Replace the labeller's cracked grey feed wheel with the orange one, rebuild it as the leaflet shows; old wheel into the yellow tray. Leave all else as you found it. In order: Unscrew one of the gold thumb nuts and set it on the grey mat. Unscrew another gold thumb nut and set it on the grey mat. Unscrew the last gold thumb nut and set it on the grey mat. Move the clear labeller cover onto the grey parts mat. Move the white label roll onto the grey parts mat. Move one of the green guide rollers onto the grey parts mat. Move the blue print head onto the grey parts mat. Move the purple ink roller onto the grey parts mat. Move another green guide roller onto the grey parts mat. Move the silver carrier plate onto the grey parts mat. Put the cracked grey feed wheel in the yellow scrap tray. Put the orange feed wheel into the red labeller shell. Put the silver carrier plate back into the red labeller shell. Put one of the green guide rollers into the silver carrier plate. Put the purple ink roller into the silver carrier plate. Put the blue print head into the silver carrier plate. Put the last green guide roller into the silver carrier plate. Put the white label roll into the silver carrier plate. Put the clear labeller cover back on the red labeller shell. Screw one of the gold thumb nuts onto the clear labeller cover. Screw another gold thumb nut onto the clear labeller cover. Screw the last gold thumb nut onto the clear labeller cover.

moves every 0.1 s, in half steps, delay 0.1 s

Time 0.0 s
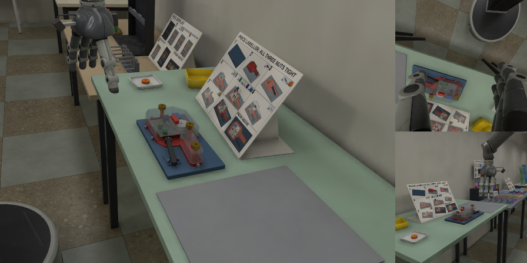C531 R440591474500600500436500577152t500408676i530590678m500590678r470590678e347493490

hold
Ri500503499r500503499
Ri500513494r500513494
Ri500521490r500521490
Ri500528482r500528482
Ri500521485r500521485
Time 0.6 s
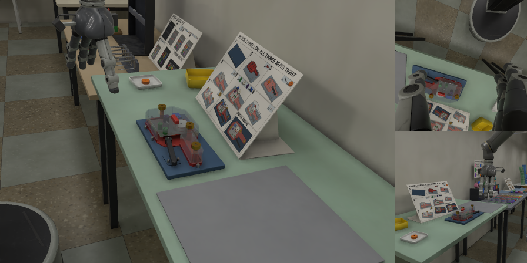C531 R440591474500600500436500577152t500408676i530611668m500590678r470611668e347493490

Ri500512490r500512490
hold
Ri500508494r500508494
Ri500507494r500507494
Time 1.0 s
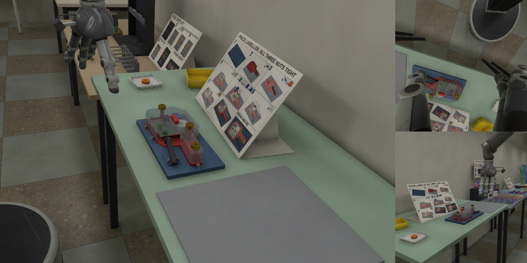C531 R440591474500600500436500577152t500407676i530619662m500590678r470619662e347493490

Ri500505496r500505496 B500500498
Ri500503497r500503497 B500500493
B500500485
B500500477
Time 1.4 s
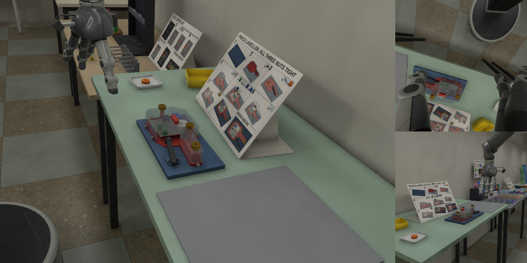C531 R439591472500600500438500578152t500407676i530622659m500590678r470622659e347493489

Ri500504497r500504497 B500500470
R499500498 B500500463
Ri500503497r500503497 B500500457
B500500451
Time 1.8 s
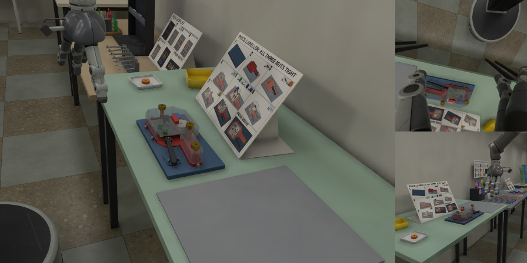C531 R436591457500600500447500585152t500407676i530625657m500590678r470625657e346493485

B500500445
R499500498 B500500440
B500500435
B500500431
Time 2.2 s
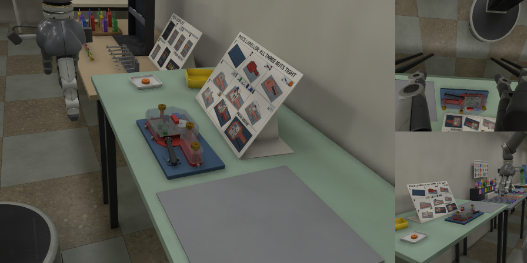C531 R428591433500600500463500593152t500407676i530625657m500590678r470625657e345493478

B500500427
B500500424
B500500422
B500500420
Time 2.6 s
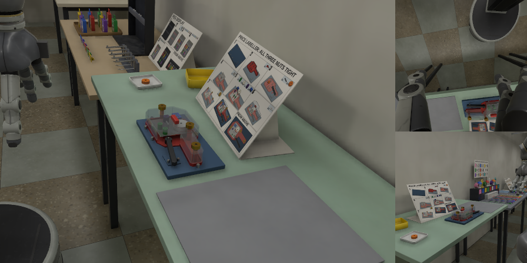C531 R412591407500600500486500599152t500407676i530625657m500590678r470625657e341493469

B500500419
R499500498 B500500419
B500500419
B500500420
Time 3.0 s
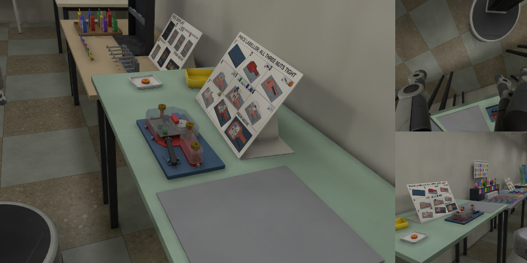C531 R388591383500600500511500599152t500407676i530625657m500590678r470625657e335493461

B500500421
B500500423
B500500427
B500500431
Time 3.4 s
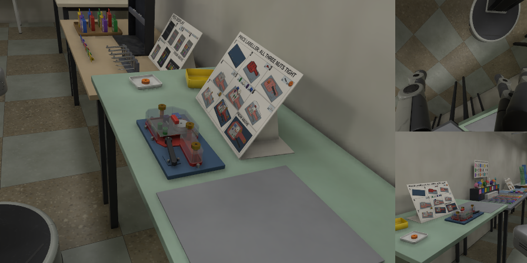C531 R360592367500600500535500594152t500407676i530625657m500590678r470625657e327493456

R503498501 B500500435
B500500439
B500500444
B500500450
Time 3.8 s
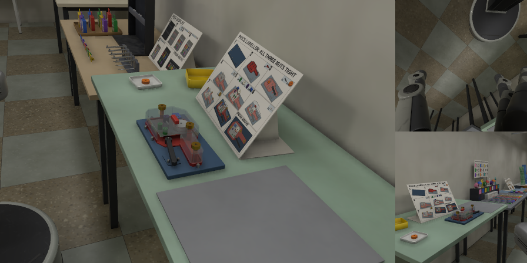C531 R336591359500600500552500586152t500407676i530625657m500590678r470625657e321493453

B500500456
R501500502 B500500463
B500500470
B500500477
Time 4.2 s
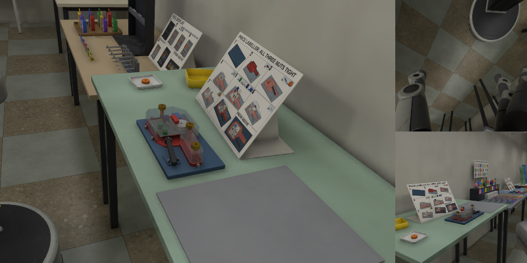C531 R320591357500600500562500579152t500407676i530625657m500590678r470625657e316493451

B500500484
R503500501 B500500491
B502500500
B510500512
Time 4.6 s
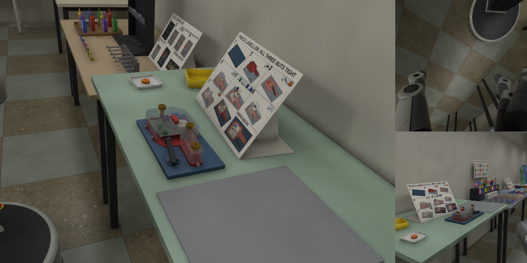C531 R317591357500600500564500577152t500407676i530625657m500590678r470625657e315493451

B522500526
R505502497 B533501539
R506502498 B543502551
B551503559
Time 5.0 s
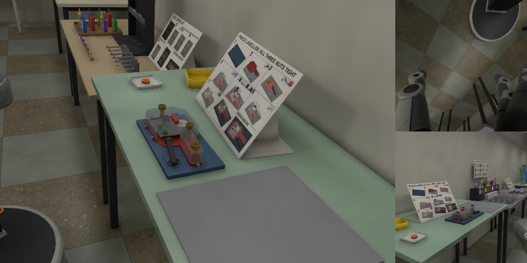C531 R343591350500600500555500584152t500407676i530625657m500590678r470625657e331493444

R504500499 B558503565
B562504570
B563504573
B562504571
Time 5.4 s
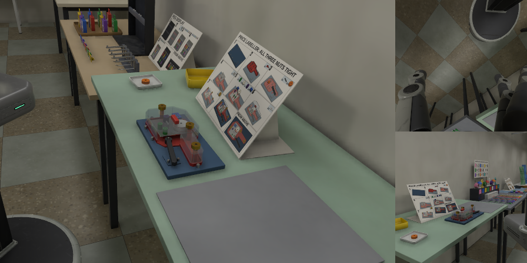C531 R395592346500600500536500593152t500407676i530625657m500590678r470625657e362493435

B558504566
B552503560
B544503550
R496498501 B535502540
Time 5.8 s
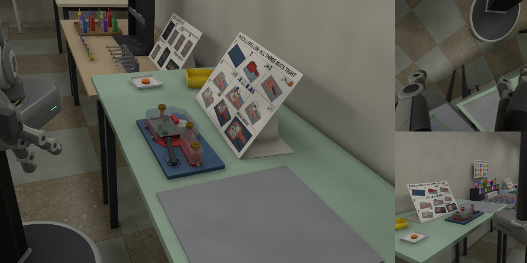C531 R440592352500600500517500599152t500407676i530625657m500590678r470625657e391493433

B524501526
B513501512
R493498497
R494500499
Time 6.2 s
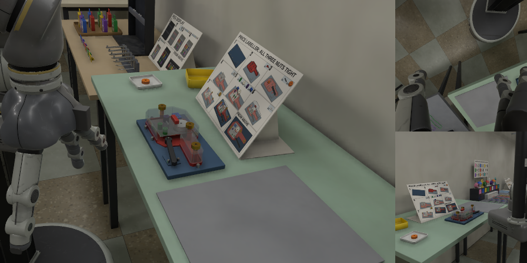C531 R452591354500600500513500599152t500407676i530625657m500590678r470625657e399493433

hold
hold
hold
hold
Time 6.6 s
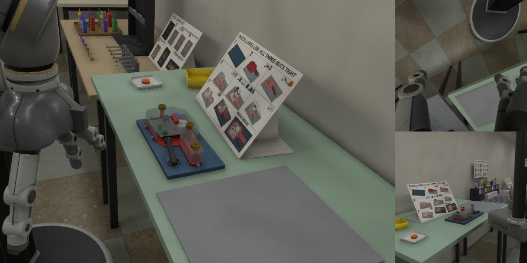C531 R451592354500600500512500599152t500407676i530625657m500590678r470625657e399493433

R514502515500504500500t500505500m500495500 B500500500
R534506533500510500500t500512500m500488500
R559512557500518500500
R577516574500528500500t500510499m500490499
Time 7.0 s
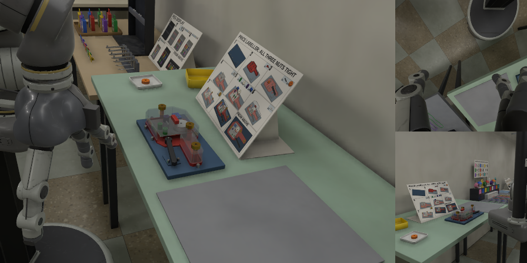C531 R459593362500600500521500598139t500417677i530625657m500580679r470625657e401493435

R584516584500538500500t500508499m500490499
R582516589500548500500t500507500m500489500
R575516592500556500500t500507500m500488500
R569516591500562500500t500507500m500487500
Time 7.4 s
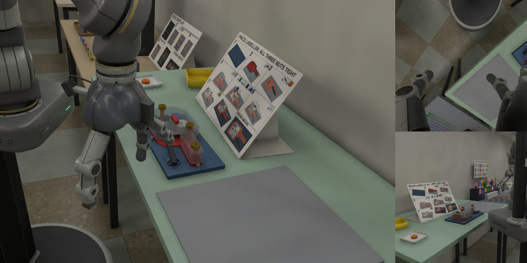C531 R477597381499600500554501584119t500425676i530625657m500568678r470625657e405493439

R559514586500566500500t500507500m500488500
R552514583501568497500t500508500m500488500
R546514582501568497500t500508499m500488500
R539512582502568499500t500509500m500488500
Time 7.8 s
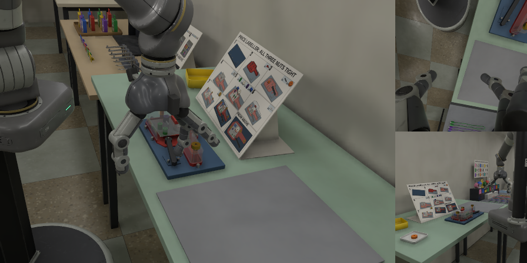C531 R489600400499600499589501545097t500433676i530625657m500553678r470625657e409493442

R535512580502568499500t500509500m500488500
R531512580500568500500t500510500m500488500
R526514583500570500500t500510500m500488500
R524514585501570497500t500510500m500488500
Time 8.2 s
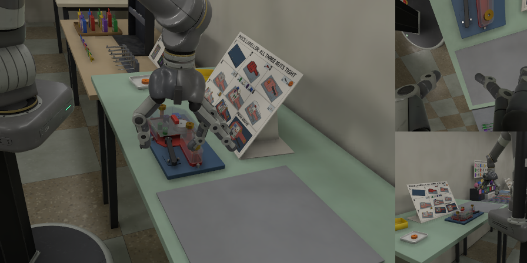C531 R497603418499600500600501493073t500443676i530625657m500539678r470625657e412493446

R523512586501568497500t500509500m500489500
R518512589502568499500t500511500m500495500
R516514594500568500500t500512500m500496500
R510514603500568500500t500512500m500498500
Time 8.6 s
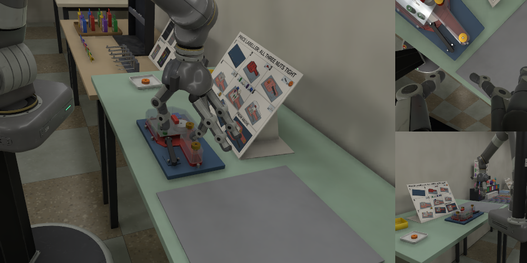C531 R501606438499600500582500443052t500454676i530625657m500530678r470625657e414493450

R505516609502566499500t500512500
R498518614502558499500
R494518619500552500500t500506498i500498502m500489497r500498502
R491518621500544500500t500502500i500500501m500499500r500500501
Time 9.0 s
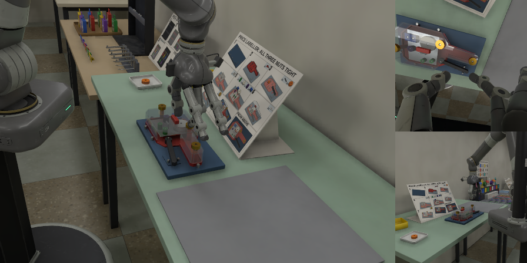C531 R501610464499600500547500412039t500465676i530625657m500527678r470625657e416493456

R487518616502534499500t500505499i500499501m500495499r500499501
R487514590502524499500t500514497i500496504m500485495r500496504
R490508561502514499500t500503500i500500499m500504501r500500499e506502506
R495502532502506499500i500502498r500502498
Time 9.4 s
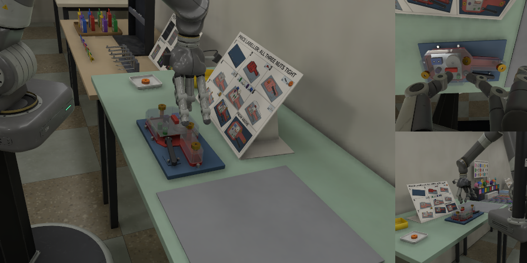C531 R499613485500600500529500404019t500474674i530621660m500516675r470621660e418494460

R498500508
hold
R500500500500500500500
hold
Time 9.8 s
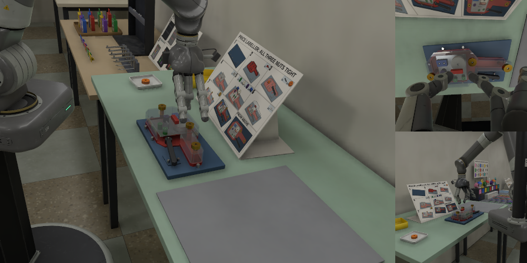C531 R499613486500600500528500404034t500470675i530625657m500528678r470625657e418494460

hold
R498500504500516500500
R492500510500534500500
R484500520500556500500
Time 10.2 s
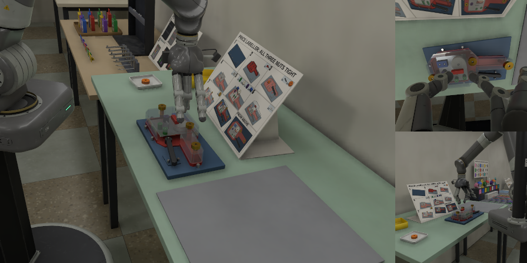C531 R498613487500600500516500401035t500470675i530625657m500528678r470625657e417493460

R479502526500578500500
R473502532500584500500
R469502537500584500500
R469502540500584500500
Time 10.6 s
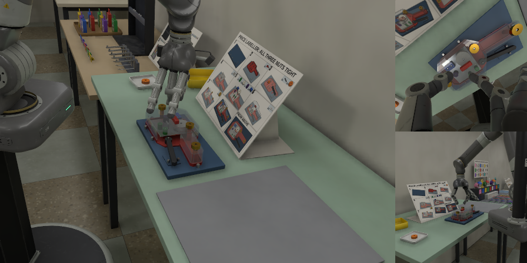C531 R492614494500600500455500411035t500470675i530625657m500528678r470625657e414492463

R471502536500584500500
R475502531500578500500
R484502520500550500500
R494502509500522500500
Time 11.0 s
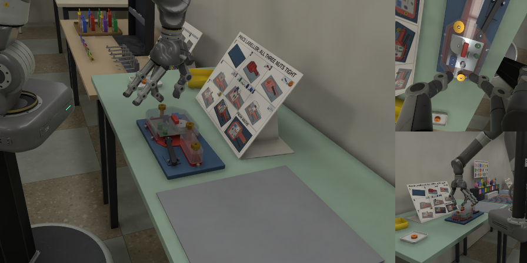C531 R487614501500600500415500447035t500470675i530625657m500528678r470625657e411492466

R498500501500510500500
R498500501500508500500
R497500502500506500500
R498500504501506502500
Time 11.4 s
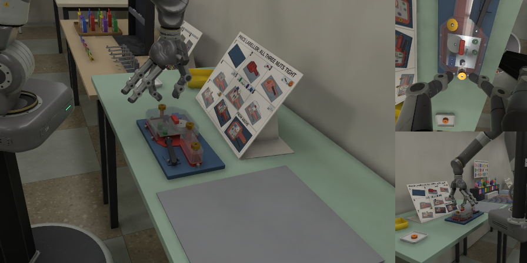C531 R486614501500600500411500454035t500470675i530625657m500528678r470625657e411492466

R499500503500508500500
R498500501500508500500
R497500502500508500500
R498500501500508500500
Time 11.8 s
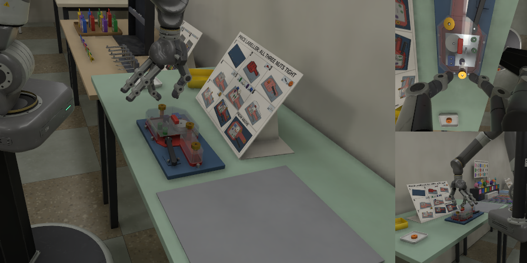C531 R486614502500600500409500459035t500470675i530625657m500528678r470625657e411492466

R498500501500508500500
R499500503500508500500
R499500503500508500500
R498500501500508500500
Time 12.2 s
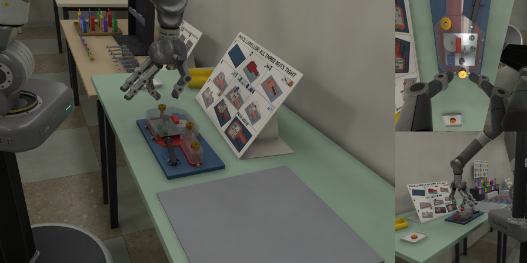C531 R486615502500600500406500465035t500470675i530625657m500528678r470625657e411492466

R498500501500508500500
R498500501500508500500
R497502502500508500500e494500513
R497504502500508500500e491500523
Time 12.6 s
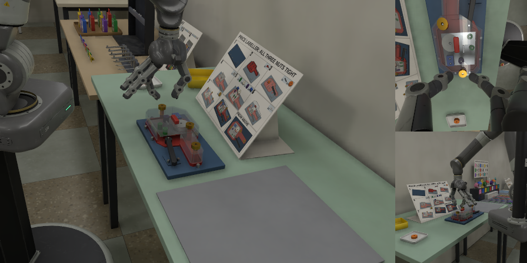C531 R485615502500600500404500471035t500470675i530625657m500528678r470625657e410492467

R498502504500508500500e491500523
R499498503500508500500e490500521
R498498501500508500500e490500521
R497502502500508500500e491502523
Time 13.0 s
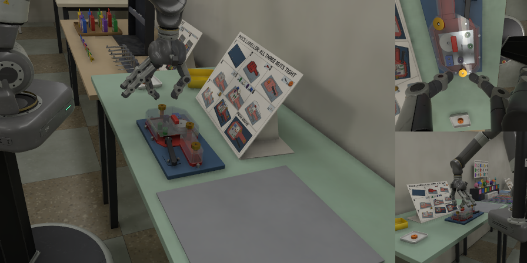C531 R485615503500600500403500478035t500470675i530625657m500528678r470625657e408492472

R497502502500508500500e492502524
R499500503500508500500e489502524
R498500501500510500500e489502527
R498502501500512500500e488504532
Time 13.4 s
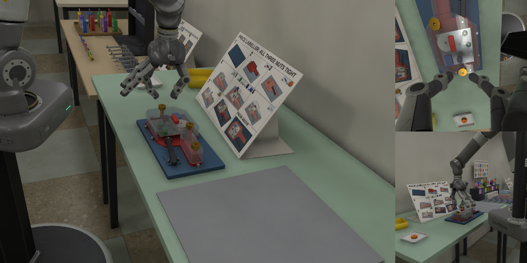C531 R484615504500600500401500484035t500470675i530625657m500528678r470625657e406492478

R498502504500512500500e487506535
R498504504500514500500e487506535
R497504502500514500500e487506535
R498504501498514501500e487508535
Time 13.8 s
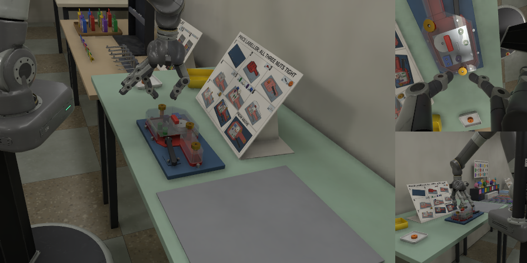C531 R484616505500600501400500495035t500470675i530625657m500528678r470625657e403493486

R497502502498514501500e489508534
R498502504500514500500e486508533
R497504502499514498500e486510533
R498504501500512500500e489512534
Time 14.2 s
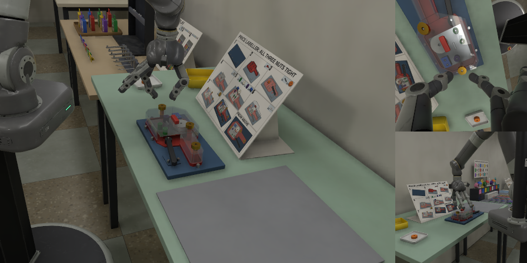C531 R483617505500600500400500506035t500470675i530625657m500528678r470625657e400496493

R499504503500512500500e489512534
R497504502500514500500e489512534
R497502502500514500500e489512534
R498502504500514500500e490516535
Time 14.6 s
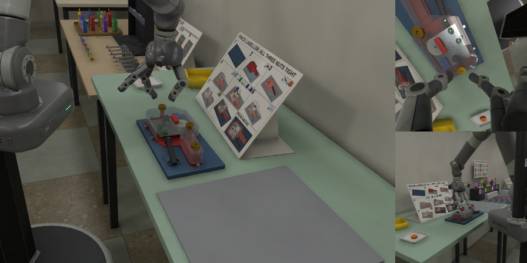C531 R483617506500600500401500517035t500470675i530625657m500528678r470625657e398498501

R498508504500522500500e486526552
R498514501500530500500e484538570
R498512501500522500500e490532554
Re497514521
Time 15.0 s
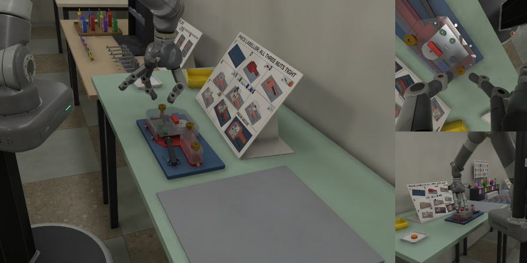C531 R482619506500600500406500534035t500470675i530625657m500528678r470625657e395505513

hold
hold
R500514500e503514519
R502530499e506528539
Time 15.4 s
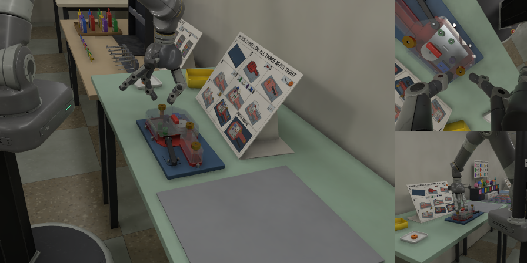C531 R482621506500600500406500534035t500470675i530625657m500528678r470625657e395506515

R502532499e507528536
R502526499e505520526
R501514497e503512515
hold
